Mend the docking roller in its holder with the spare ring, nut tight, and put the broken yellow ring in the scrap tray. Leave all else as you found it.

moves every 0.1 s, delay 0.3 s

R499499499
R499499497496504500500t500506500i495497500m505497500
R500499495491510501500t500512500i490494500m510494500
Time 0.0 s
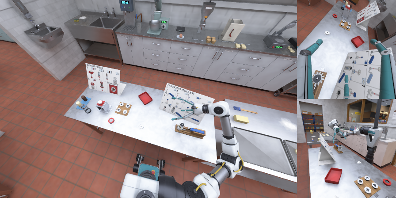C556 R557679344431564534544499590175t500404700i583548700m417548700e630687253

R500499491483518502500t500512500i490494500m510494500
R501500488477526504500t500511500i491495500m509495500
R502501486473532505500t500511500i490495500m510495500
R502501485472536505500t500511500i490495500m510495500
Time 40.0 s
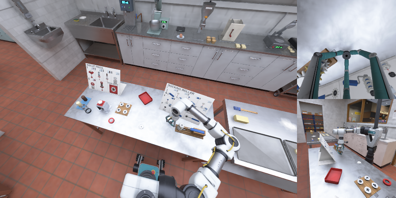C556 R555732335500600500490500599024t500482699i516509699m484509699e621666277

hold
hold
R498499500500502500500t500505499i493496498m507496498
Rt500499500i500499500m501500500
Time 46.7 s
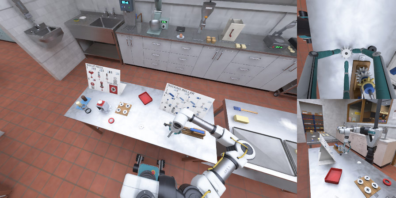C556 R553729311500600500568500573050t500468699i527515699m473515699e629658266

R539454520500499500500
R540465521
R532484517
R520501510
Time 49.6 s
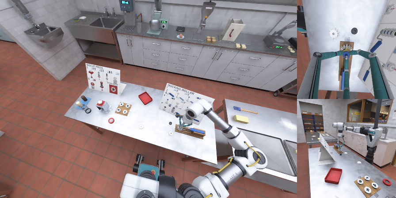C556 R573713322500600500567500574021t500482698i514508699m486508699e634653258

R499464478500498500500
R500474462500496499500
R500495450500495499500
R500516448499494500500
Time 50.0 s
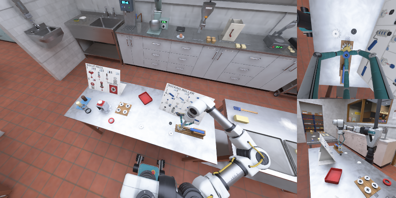C556 R573703321499600500566500575021t500482698i514508699m486508699e633648258

R500536454499494500500
R500547462499493500500e513517463
R499555472499493500500e509517471
R498557480500494500500
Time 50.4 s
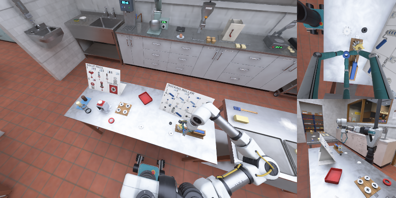C556 R573703305500600501562500579021t500482698i514508699m486508699e637648249

R498554488500495500500
R499547493500496500500
R499536496
R499526498
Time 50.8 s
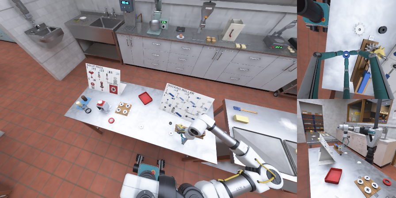C556 R573722296500600500556500583021t500482698i514508699m486508699e640654239

R499514499
hold
hold
hold
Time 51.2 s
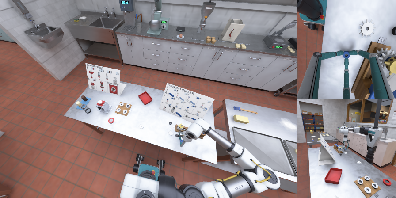C556 R573734294500600500553500585021t500482698i514508699m486508699e640659238

R498499500500499500500t500505498i492495497m509496497
R498499500500498500500t500502499i497498499m503499499
Rt500499500i501500500m499500500
R499498499t500499500i501501500m499501500
Rt500498500i502501500m498501500
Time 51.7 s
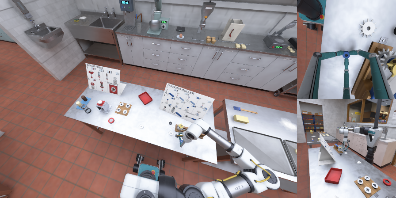C556 R573735295500600500553500585021t500482698i514508699m486508699e641659237

R499495499t500498500i502501500m498501500
R499487500t500494500i506503500m494503500
R499477500t500490501i510506500m490506500
R499463503
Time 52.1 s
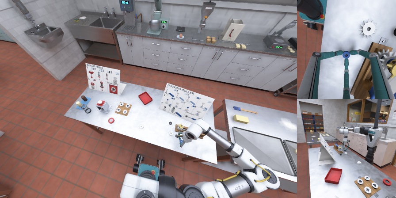C556 R573735295500600500552500586025t500480698i516509699m484509699e641659237

R498451507t500495501i506503501e499484505
R498445516m498501501e496482514
R498444525t500499500e493481522
R498450536t500499500e490484530
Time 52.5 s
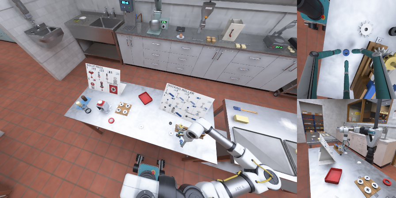C556 R573728295500600500552500585045t500471699i525514699m475514699e641658238

R498458544e488484533
R497472550
R497485549
R498501537
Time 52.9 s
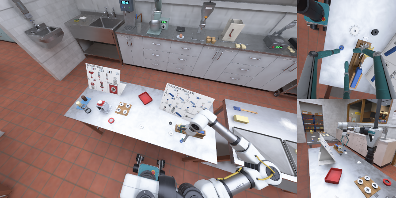C556 R573710303500600500552500586050t500469699i527515700m473515700e638651245

R499511523
R499517510
R499518503
R499518500
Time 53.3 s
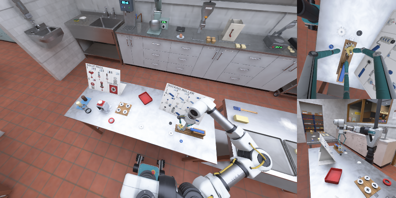C556 R573704319500600499552501585050t500469699i527515700m473515700e634648257

R499517499
R499517499
R499515499
R498510500
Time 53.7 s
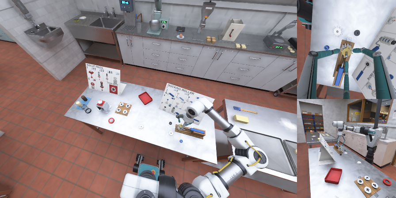C556 R573710322500600500552500586050t500469699i527515700m473515700e633651259

hold
hold
R499499499
hold
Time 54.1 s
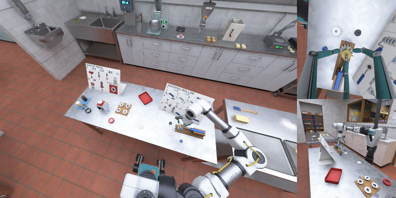C556 R573716322500600500552500585050t500469699i527515700m473515700e634653258

hold
Rt500505501i494497500m505497500
Rt500510501i491495500
Rt500505500i495498500m505497500
Rt500506500i495498500m505497500
Rt500504498i496497498m505497498
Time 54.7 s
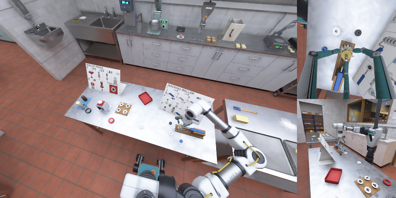C556 R573716322500600500552500586048t500470699i526515700m474515700e634653258

Rt500510497i490494496m510494496
Rt500511496i487492495m513492495
Rt500508498i491494497m509494497
R498493499i492495498m508495498
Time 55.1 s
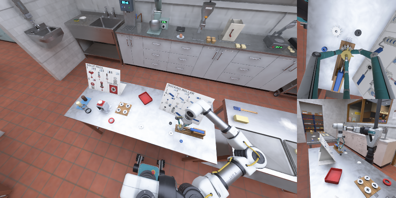C556 R573716322500600500552500586034t500476700i520512700m479512700e634653258

R498483499
R499471499
R499462499
R495455503502499500500
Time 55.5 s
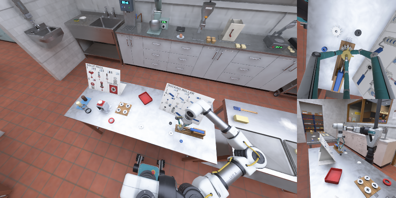C556 R573716322500600500552500586031t500478699i518511699m481512699e634653258

R488451510505497499500e493480510
R479452520508494498500e488478518
R469458530511492497500e482478526
R462466538512490497500e478479530
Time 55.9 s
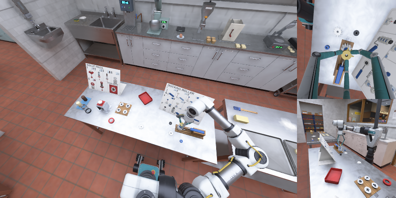C556 R573705322500600501552500586031t500478699i518512699m481512699e633649259

R457474543514489496500e475484533
R455480545514489496500e473486533
R454486546514489495500
R454490547514488494500
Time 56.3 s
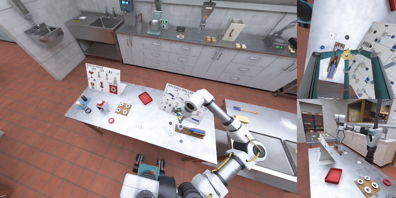C556 R564690332502599512544489589031t500478699i518512699m481512699e627641268

R453494547514487493500i490494497m509494497
R453497547513487493500t500508498i489493496m511494497
R453500547512488492500t500509498i488492496m512493496
R454503548510488491500t500510498i487492496m513493496
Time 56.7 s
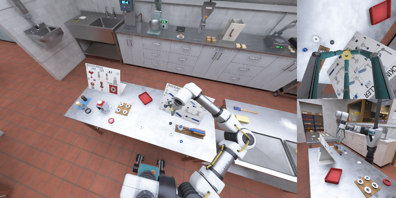C556 R550684349505596528530472591031t500478699i518512699m481512699e616636280

R453505548509488491500
R454508548508488491500
R454511548506488490500
R455515548505488490500
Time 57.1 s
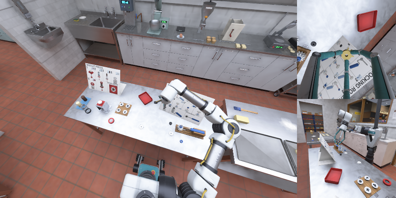C556 R534684367509591541513458590030t500479699i518511699m481512699e602633292

R455518547503489490500
R456523546502489490500
R458527545501490490500
R460533542500491490500
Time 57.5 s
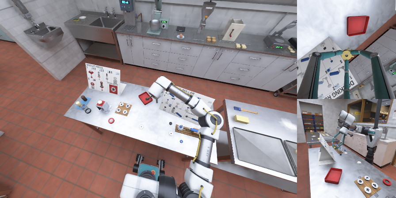C556 R519687385513586549495452587030t500479699i518511699m481512699e584633302

R463538540499491491500
R467545534498492492500
R474551528498492493500
R481552519499494494500
